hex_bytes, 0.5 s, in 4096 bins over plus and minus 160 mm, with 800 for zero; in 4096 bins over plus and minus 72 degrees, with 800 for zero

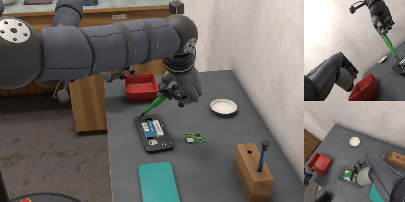R 32 494 767, -53 77 35, 85 48 21, 3, tips 16 35 125, 16 60 126, 7 45 62, -10 43 56, -22 42 51. L -52 526 925, 80 54 26, -55 83 -1, 0, tips 21 -44 80, 18 -46 124, 6 -43 74, -10 -40 66, -22 -39 59. Base. Camera 1489, 0 56 83, 100 1 0

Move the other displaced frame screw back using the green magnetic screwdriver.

80E7F1805800800800FFF800800800800800800800800800800800800800800800800800800800800800FFF800800800800800800800800800800800800800800800800800800
